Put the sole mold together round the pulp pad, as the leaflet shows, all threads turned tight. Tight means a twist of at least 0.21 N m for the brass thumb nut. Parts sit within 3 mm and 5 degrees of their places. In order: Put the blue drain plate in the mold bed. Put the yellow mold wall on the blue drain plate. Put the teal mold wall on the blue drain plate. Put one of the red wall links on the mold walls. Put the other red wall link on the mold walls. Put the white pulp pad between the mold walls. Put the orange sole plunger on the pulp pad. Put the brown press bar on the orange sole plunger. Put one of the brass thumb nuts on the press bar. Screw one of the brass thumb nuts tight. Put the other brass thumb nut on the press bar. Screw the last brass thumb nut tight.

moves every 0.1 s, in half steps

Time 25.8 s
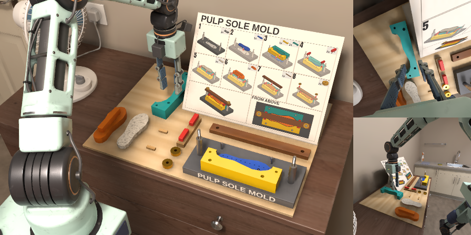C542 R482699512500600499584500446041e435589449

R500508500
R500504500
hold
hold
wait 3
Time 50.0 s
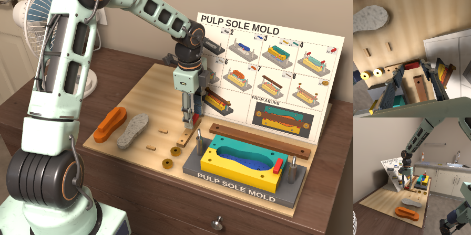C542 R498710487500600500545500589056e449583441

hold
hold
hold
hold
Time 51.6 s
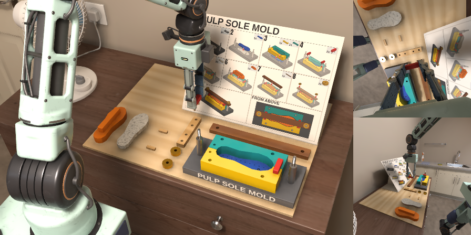C542 R501682476501600500545499589043e444569424

R524450413498502502500e495468438
R525472408e499476445
R525496408e500482455
R523524421
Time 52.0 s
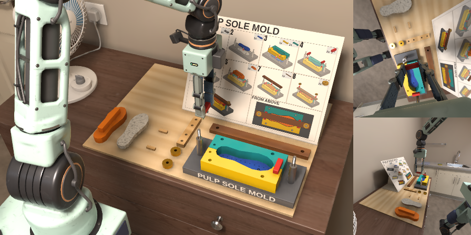C542 R507676456500600500546500589043e444563411

R516550440
R510562464
R505562483500500498500
R503548493
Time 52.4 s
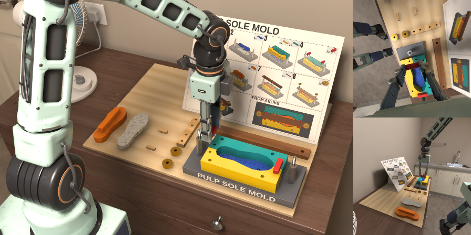C542 R509688447500600500546500589043e448565413

R500530498
R498516500
R500508502
hold
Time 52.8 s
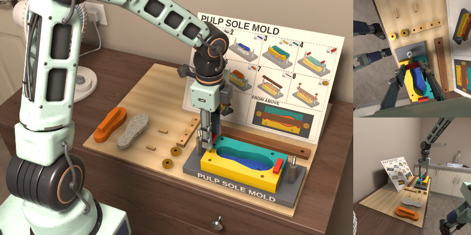C542 R509692447500600500546500589043e449566415

R500500500
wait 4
R500502500
R502506502
R503508504
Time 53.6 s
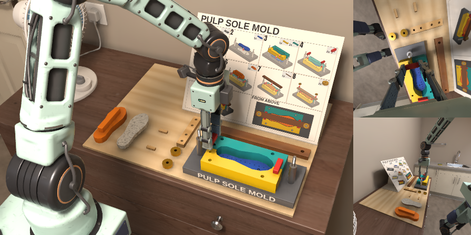C542 R509693447500600500546500589043e450566416

R500510502
R500510500
R500510500
R500510502
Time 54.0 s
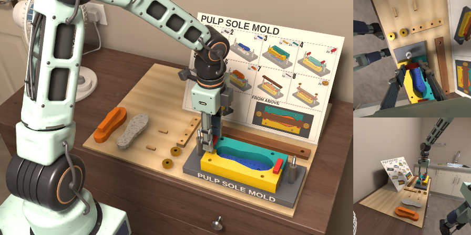C542 R509695447500600500546500589043e451567417

R500510500
R500510500
R500510500
R500510500
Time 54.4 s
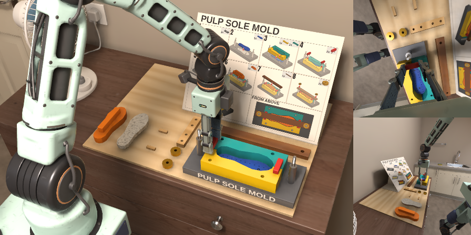C542 R509697448500600500546500589043e451568418

R500508500
R500506500
hold
hold
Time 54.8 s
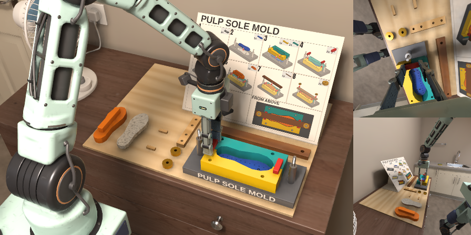C542 R509699448500600500546500589043e452568419

hold
R500500500500500500511
hold
hold
hold
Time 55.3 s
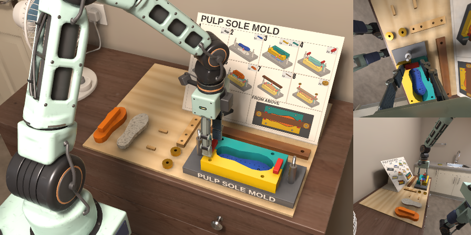C542 R509699448500600500546500589054e452568419

R500494500
R500482498
R494464501500504500500
R485448507500510500500
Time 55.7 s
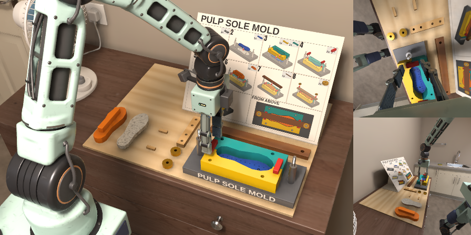C542 R509695448500600500547500588054e450567416

R465444518500526500500
R438450531500546500500e447480477
R419464538498558500500e446484481
R412478542498566500500e453488484
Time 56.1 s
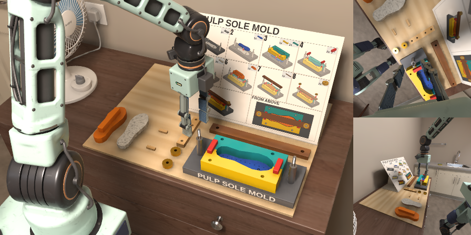C542 R499685452501600500567500574054e440562410

R412492542500568502500e462492490
R408500544500570502500
R410508544500568500500
R410514544500568500500
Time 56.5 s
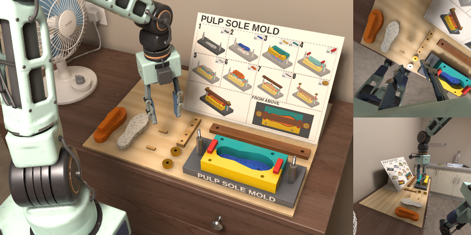C542 R477683463501600500596499527054e432561409

R410522544500570502500
R410532544500570502500
R416542541500564502500
R423552538500558500500
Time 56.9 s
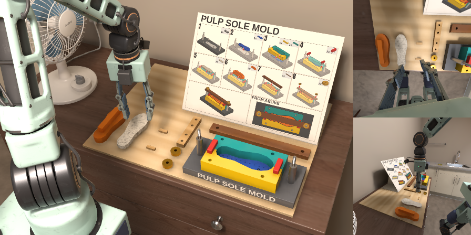C542 R458690473500600500597500477054e424563415

R442558526502544500500e461526547
R464560516502528502500
R485548507502514502500
R498530502
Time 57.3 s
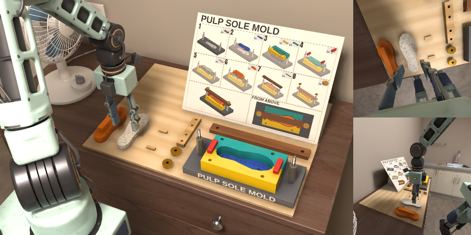C542 R449701477500600500589499455054e418568424

R500516500
R500508500
hold
hold
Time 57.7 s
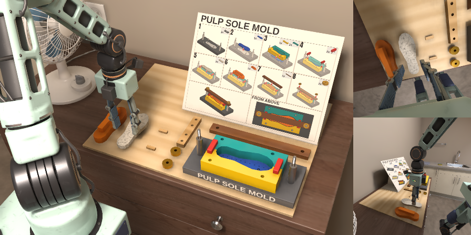C542 R449705477500600500589500455054e418569426

R500500500
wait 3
R500506502
R500514502
R502524502
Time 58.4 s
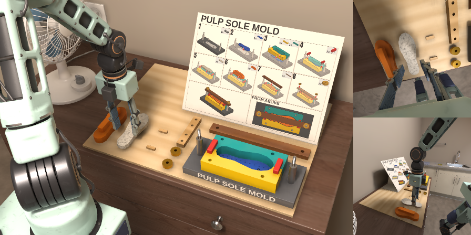C542 R449706477500600500589500455054e418570427

R500528500498502500500
R500524500
R500514500
R500506500
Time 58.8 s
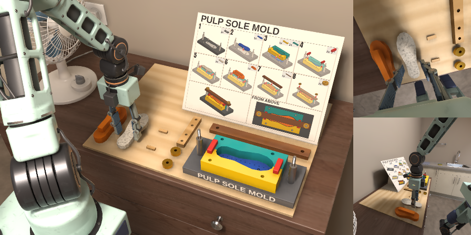C542 R449711477500600499589500454054e418573431

hold
hold
hold
R500500500500500500478
hold
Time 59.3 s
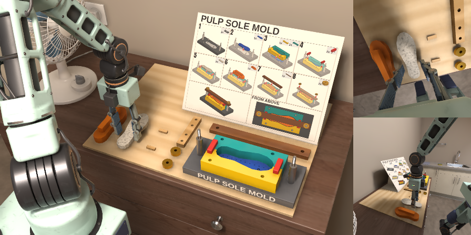C542 R449711477500600499589500454052e419573431

hold
hold
hold
hold
R500494500
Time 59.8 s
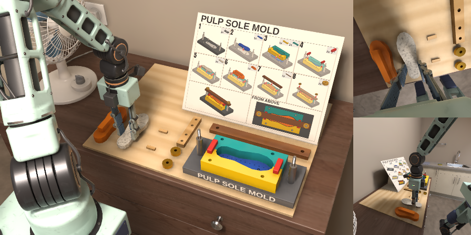C542 R449711477500600499589500454036e419573431

R500484498
R506468497500502500500
R515454491500508500500
R532440484500520500500
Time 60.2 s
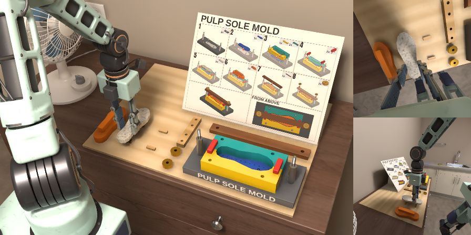C542 R451703476500600500587500450036e419570427

R552432475500532500500
R568432468500540500500
R577440462500546500500e514482463
R582444459498550500500
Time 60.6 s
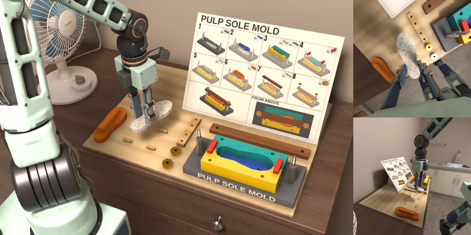C542 R464690470499600501570501429036e422564416

R584450459498552500500
R588456458498554498500
R590460456500554498500
R590466456500554500500
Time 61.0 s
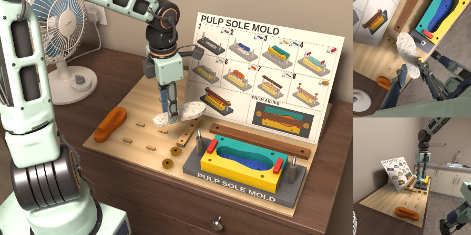C542 R485679459499600501532501405036e427562413

R594472455500556500500
R596480455498558500500
R596488455498558498500e526520544
R596502455500558498500e534528553
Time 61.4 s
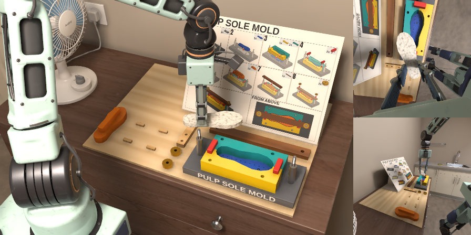C542 R506676449499600500489500401036e433565419

R594518455500556498500
R582538459500548498500
R564560469500538498500
R539568481500524498500
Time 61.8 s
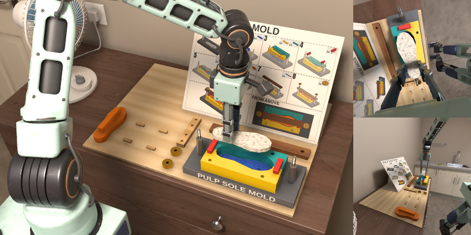C542 R522685441499600500457500410036e444573430

R519564491500512498500
R506550497
R500532500
R498516502
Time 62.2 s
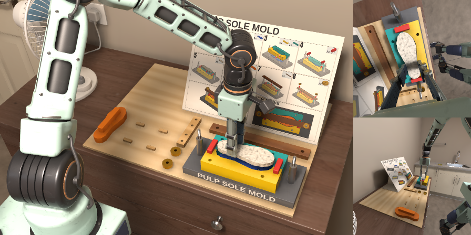C542 R524695440499600500454500411036e449578435

R500506502
R500502500
hold
hold
R500500500
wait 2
R500502500
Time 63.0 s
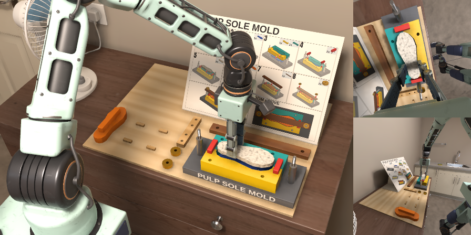C542 R524696440499600500454500411036e449578435

R498504500
R498506498
R498508498500502500500
R498510500
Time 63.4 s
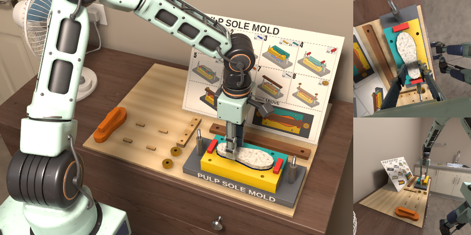C542 R523697440499600501453500412036e450578436

R498510500
R500508500
R500506500
R500506500
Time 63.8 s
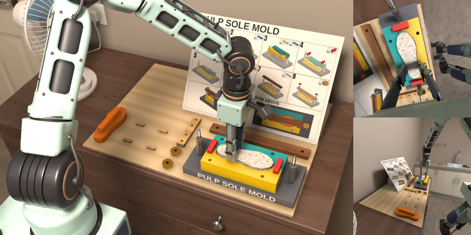C542 R523699440499600500453500412036e450579436

hold
hold
hold
R500500500500500500510
hold
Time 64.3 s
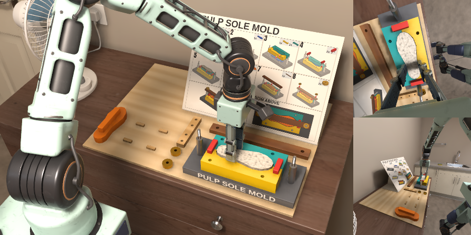C542 R523699440499600500453500412038e451579436

hold
hold
R500494500
R498484500
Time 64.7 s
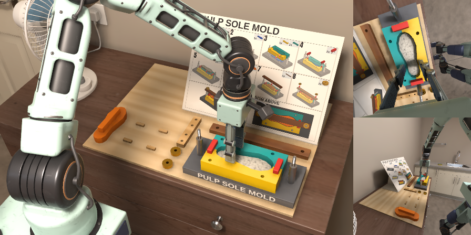C542 R523698440499600500453500412046e450579436

R491466506500496500500
R480450512500488500500e465478484
R461444523500480500500e451470476
R439446537498468500500
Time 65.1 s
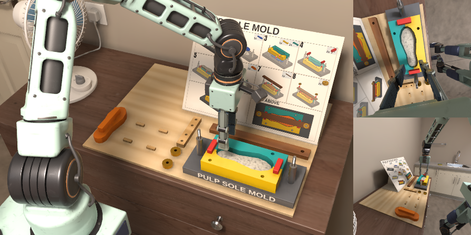C542 R517688444500600500464500407046e443574432

R423454546498460500500
R415466549500458500500
R413476549500456502500
R412482552500454502500
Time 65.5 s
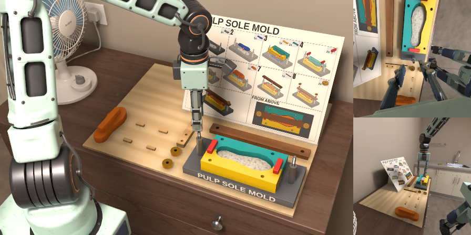C542 R499681455500600500496500400046e431567422

R410490552500454502500
R410494552500454500500e466490478
R410498552500454500500
R410502554500454502500
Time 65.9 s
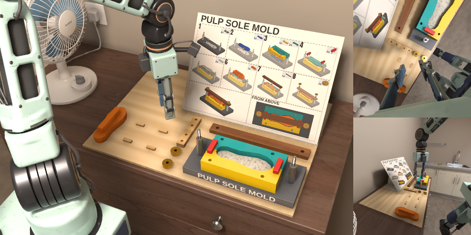C542 R479680466500600500530500405046e424564416

R410504554500454502500
R412508554500454500500
R410512552500454502500
R412516552500456502500
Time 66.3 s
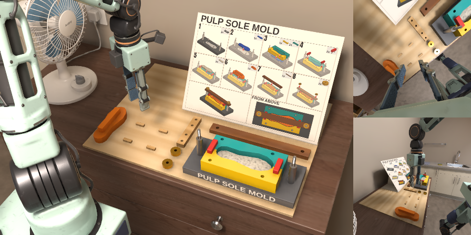C542 R461681477500600499558499418046e419564416

R413522551500456502500
R413528549500456502500
R417536549502458502500e469520532
R428542543502464500500
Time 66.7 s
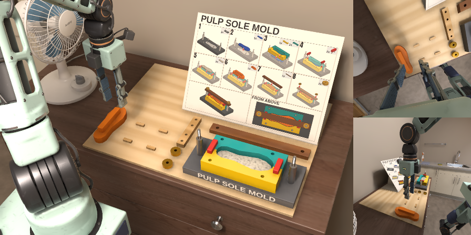C542 R443687488500600499581500441046e413567421

R445548534502470500500
R467550520500482502500
R485542509500492502500
R496528503
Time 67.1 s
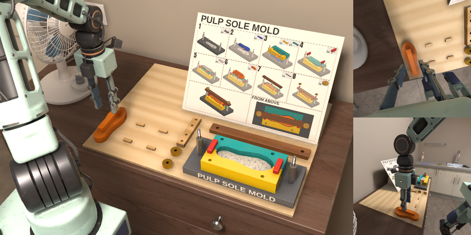C542 R434697493500600499589499454046e410573429

R500514500
R500506500
R500502500
hold
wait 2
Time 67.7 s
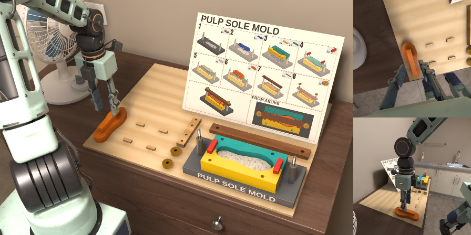C542 R434699493500600500589500454046e410573430

hold
hold
R500512500502500500494
R500524502
R502534502
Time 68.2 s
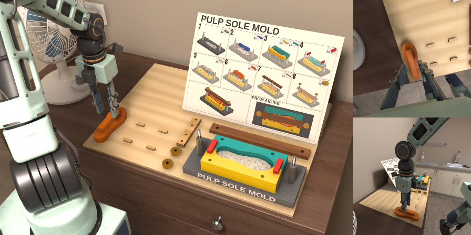C542 R434702493500600500589500454040e410574431

R503538504
R500534500
R500524500
hold
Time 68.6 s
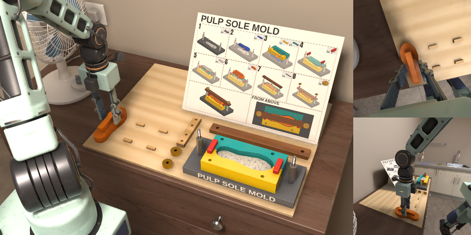C542 R435709493500600500589500454040e410577435

R500504500
hold
hold
R500498500500500500460
hold
